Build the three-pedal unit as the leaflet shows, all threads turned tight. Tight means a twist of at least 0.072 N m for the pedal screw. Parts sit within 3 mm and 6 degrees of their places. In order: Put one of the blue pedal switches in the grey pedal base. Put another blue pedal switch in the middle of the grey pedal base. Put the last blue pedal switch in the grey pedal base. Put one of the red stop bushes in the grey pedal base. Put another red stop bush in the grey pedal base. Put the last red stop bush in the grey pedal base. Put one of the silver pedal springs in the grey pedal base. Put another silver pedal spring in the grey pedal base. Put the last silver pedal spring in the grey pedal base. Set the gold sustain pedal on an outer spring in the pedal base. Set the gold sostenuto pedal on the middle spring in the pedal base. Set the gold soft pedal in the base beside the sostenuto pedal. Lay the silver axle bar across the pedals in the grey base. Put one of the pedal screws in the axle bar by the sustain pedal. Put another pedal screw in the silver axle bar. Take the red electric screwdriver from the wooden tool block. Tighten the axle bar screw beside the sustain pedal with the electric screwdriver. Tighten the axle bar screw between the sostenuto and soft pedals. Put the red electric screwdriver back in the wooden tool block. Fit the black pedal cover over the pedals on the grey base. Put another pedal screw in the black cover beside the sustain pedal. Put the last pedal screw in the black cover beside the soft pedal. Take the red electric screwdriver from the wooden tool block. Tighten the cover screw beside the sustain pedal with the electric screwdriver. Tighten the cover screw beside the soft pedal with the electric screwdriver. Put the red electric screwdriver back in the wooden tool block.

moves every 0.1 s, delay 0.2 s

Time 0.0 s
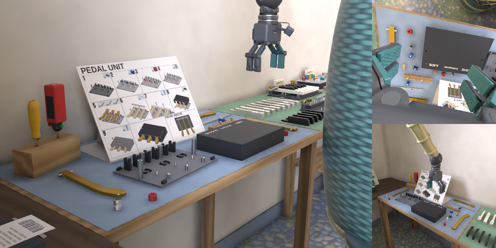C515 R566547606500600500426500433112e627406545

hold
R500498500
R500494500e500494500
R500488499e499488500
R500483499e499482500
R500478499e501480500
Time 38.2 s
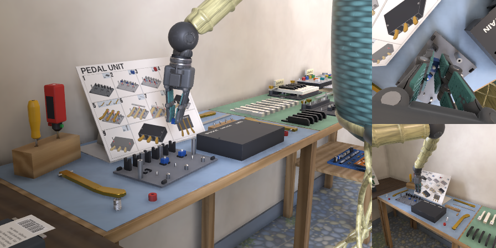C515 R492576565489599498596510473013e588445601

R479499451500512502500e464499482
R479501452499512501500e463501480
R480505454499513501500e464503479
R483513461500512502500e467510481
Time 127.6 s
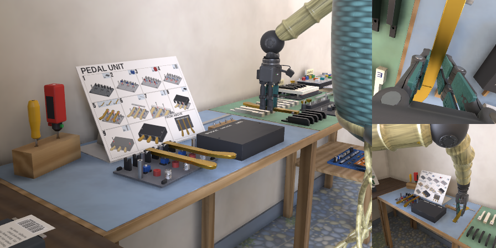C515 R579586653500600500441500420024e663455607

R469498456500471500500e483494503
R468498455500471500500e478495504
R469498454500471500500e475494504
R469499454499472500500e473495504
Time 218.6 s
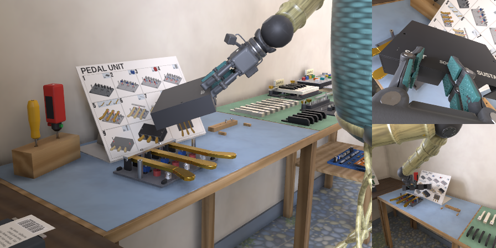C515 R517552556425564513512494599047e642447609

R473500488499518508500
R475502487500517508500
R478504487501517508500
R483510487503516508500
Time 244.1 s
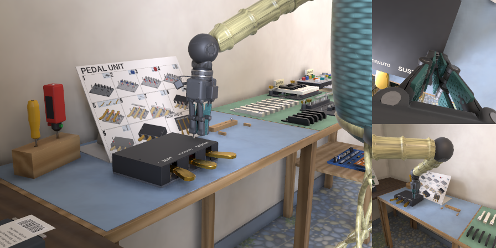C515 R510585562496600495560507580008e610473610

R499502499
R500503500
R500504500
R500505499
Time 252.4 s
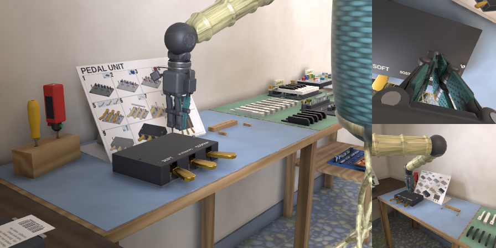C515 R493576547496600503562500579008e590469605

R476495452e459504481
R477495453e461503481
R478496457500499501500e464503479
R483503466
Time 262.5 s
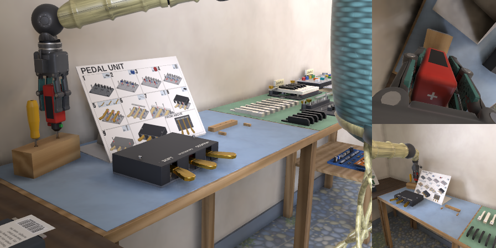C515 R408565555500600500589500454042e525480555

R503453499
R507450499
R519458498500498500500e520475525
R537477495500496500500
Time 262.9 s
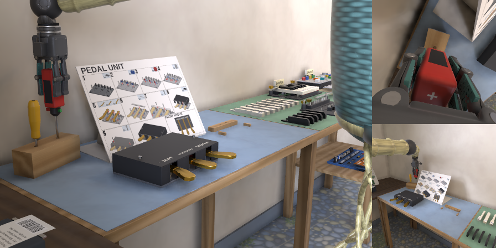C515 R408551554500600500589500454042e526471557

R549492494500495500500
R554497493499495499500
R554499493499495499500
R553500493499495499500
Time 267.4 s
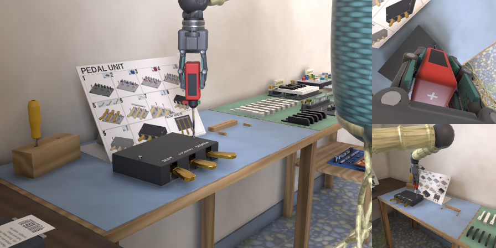C515 R506550564500600500599500488042e611458609

R500505500
hold
hold
hold
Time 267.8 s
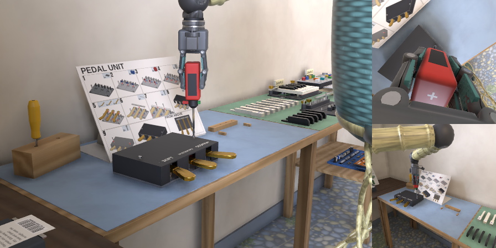C515 R506550564500600500599500488042e611458609

hold
R501505500
hold
hold
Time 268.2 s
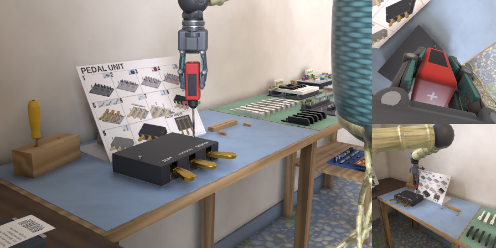C515 R506550564500600500599500488042e611458609

R500505499
hold
R500505500
hold
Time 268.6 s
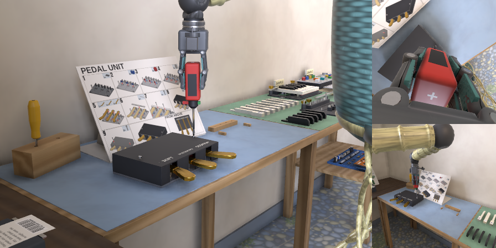C515 R506551564500600501599500488042e611458609

hold
hold
R500506499
hold
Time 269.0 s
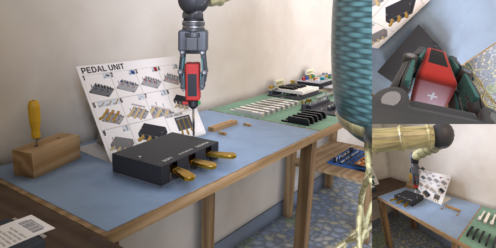C515 R506551564500600500599500488042e611458609

R501505500
hold
hold
R500505500
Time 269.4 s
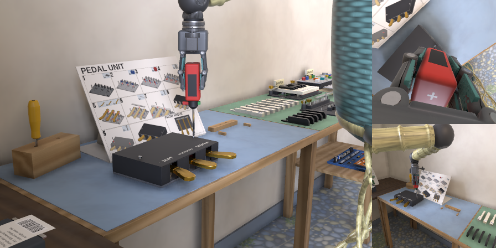C515 R506551564500600500599500488042e611458609

hold
R500505499
hold
R500506500
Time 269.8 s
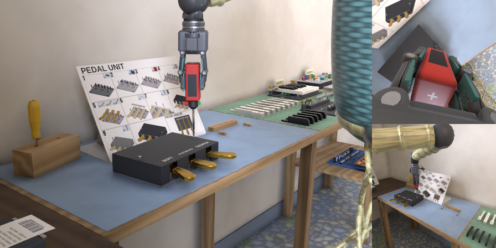C515 R506551564500600500599500488042e611458609

hold
R500505500
hold
hold
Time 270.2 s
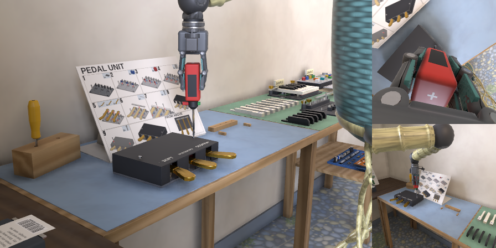C515 R506551564500600500599500488042e611458609

R501505500
hold
hold
R500505500
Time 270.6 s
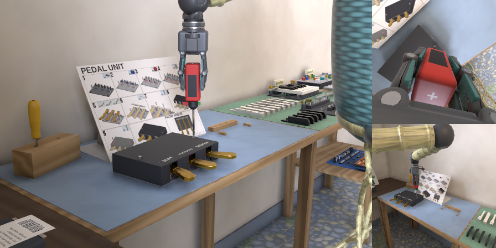C515 R506551564500600500599500488042e611458609

hold
R500505499
hold
hold
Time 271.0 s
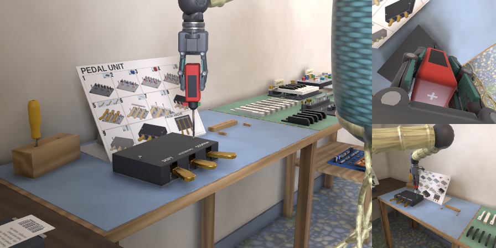C515 R506551564500600500599500488042e611458610

R500505500
hold
hold
hold
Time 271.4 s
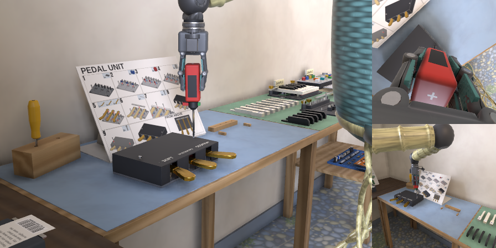C515 R506551564500600501599500488042e611458609

R501505499500502500500
hold
R500505499
hold
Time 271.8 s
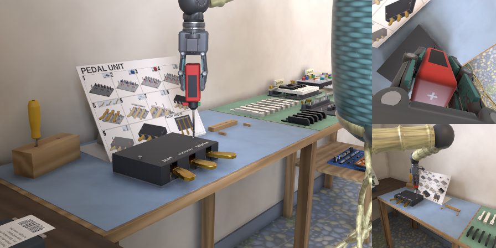C515 R506551564500600500599500489042e611458610

hold
hold
R500504500500498500500
R500502500499494500500
R500500500
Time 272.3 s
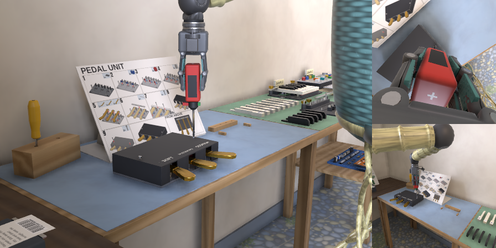C515 R506551564500600501599500489042e611458609

R500497499
R500493499
R500489499
R500486499
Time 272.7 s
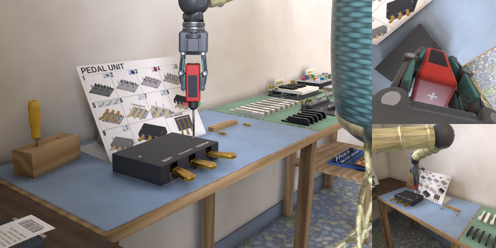C515 R506551565500600500600500494042e611458610

R499485498
R496486494
R491488487
R483493477
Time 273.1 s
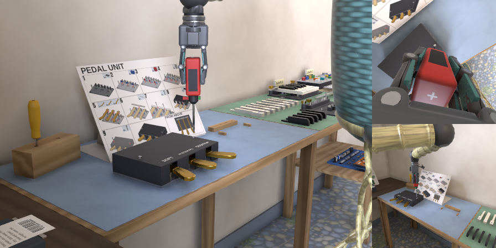C515 R506546564500600500600500494042e612455609

R476497468501501500500e466500493
R473500464501502500500
R473500463500502500500
R473499463
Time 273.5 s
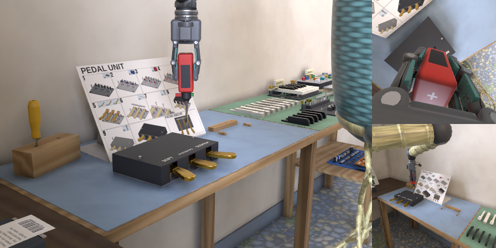C515 R499543555500600500600500493042e602454607

R473499463500501500500
R473499463500502500500e463503486
R473499463
R474500463499501501500
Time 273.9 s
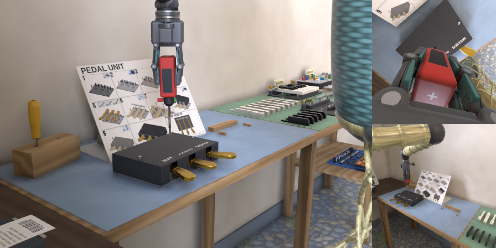C515 R487544539501600500600499491042e584453601

R475500464500502501500
R478500469
R482501476500501500500
R490505486
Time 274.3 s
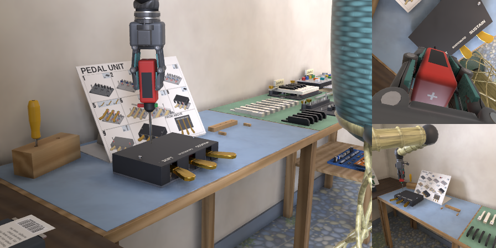C515 R476544524500600500599500488042e567454593

R496507495
R500505499
hold
hold
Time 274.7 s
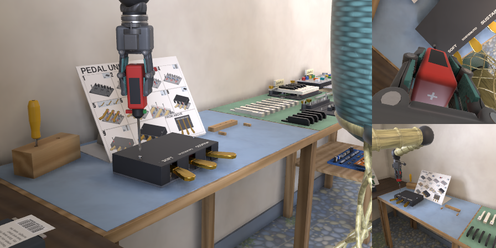C515 R470546517501600500599499487042e560455589

hold
R500500500
R500501500
R499503500e499506500
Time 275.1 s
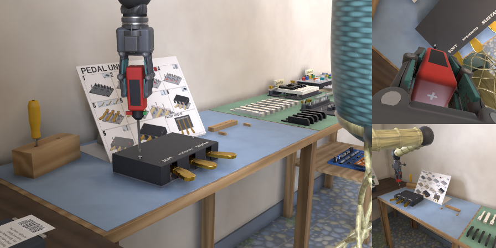C515 R470547516500600500599500487042e560455589

R499504500
R500504500
R500503500
R500503499
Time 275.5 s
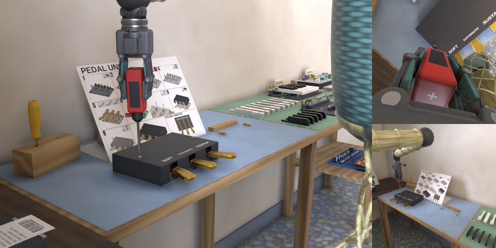C515 R470549517501600500599500487042e559457589

R500504499
R500504500
R500499500
hold
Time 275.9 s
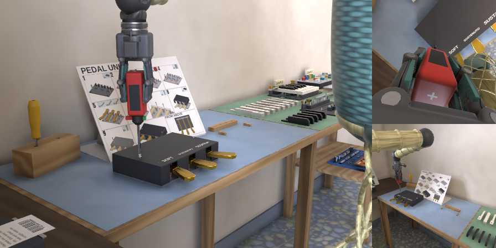C515 R470550517501600500599499487042e559458589

hold
hold
hold
hold
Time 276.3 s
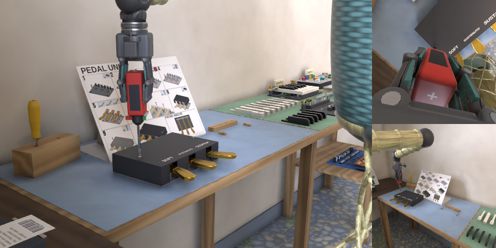C515 R470550517501600500599499487042e559458589

hold
R500501499
R500503499
R500504499
R500505500
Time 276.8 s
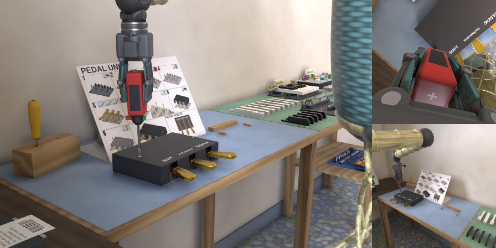C515 R470550517501600500599499487042e559458589

hold
hold
hold
hold
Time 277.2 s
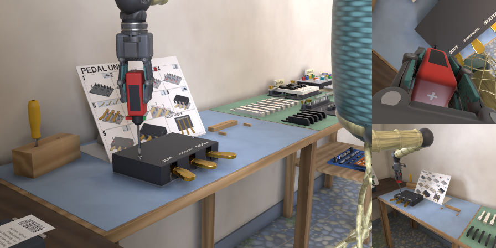C515 R470550517501600501599499488042e559458589

R500506500
hold
R500505500
hold
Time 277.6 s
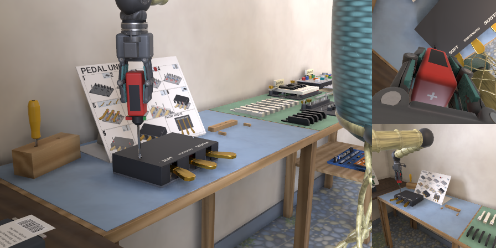C515 R470550517501600501599499488042e559458589

hold
R500505500
hold
R500505500
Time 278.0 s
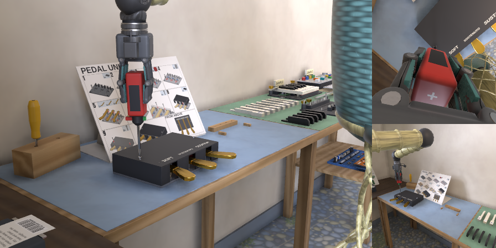C515 R470551517501600500599499488042e559458589

hold
R500506500
hold
hold
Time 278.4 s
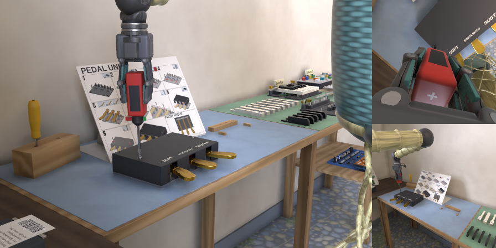C515 R470551517501600500599499488042e559458589

R500505500
hold
hold
R500505500
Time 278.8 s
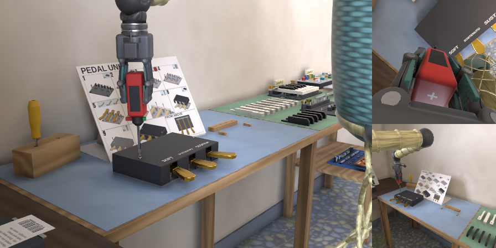C515 R470551517501600500599499488042e559458589

hold
R500506500
hold
hold
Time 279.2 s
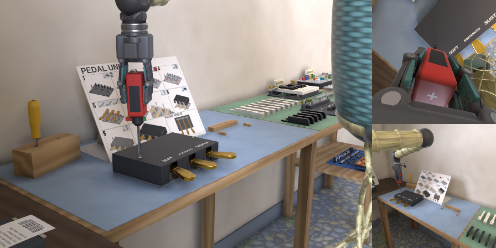C515 R470551517501600500599499488042e559458589

R500505500
hold
hold
R500505500
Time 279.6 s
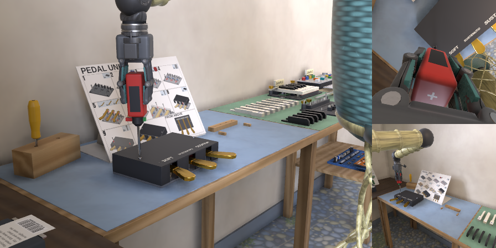C515 R470551517501600500599499488042e559458589

hold
R500506500
hold
hold
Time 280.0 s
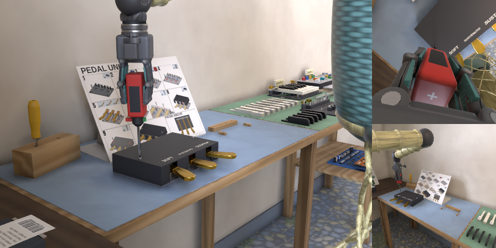C515 R470551517501600500599499488042e559458589

hold
hold
hold
hold
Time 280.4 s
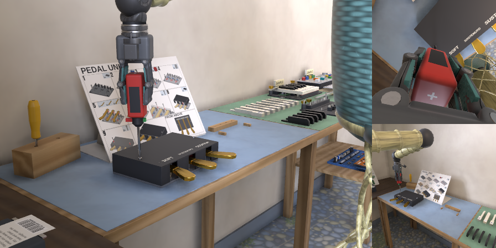C515 R470551517501600500599499488042e559458589

R500505499
R500506499
hold
R500505499
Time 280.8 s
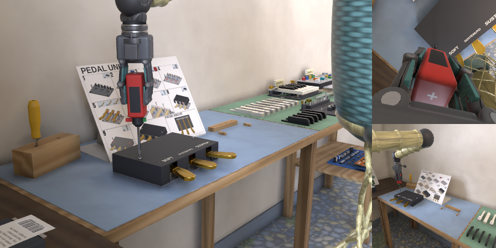C515 R470551517501600500599499489042e559458589

hold
hold
hold
R500506500
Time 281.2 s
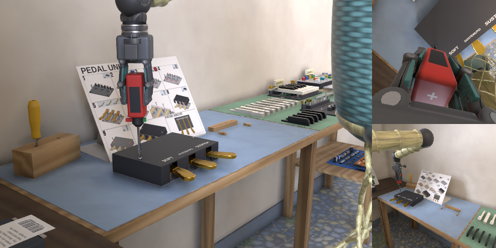C515 R470551517501600500599499489042e559458589

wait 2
R500504500499498501500
R500503500499494501500
R500500500
R500498499
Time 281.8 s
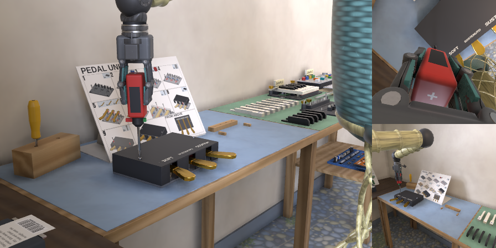C515 R470551517500600500600500491042e559458589

R500493499
R500489499
R500486500
R500485500
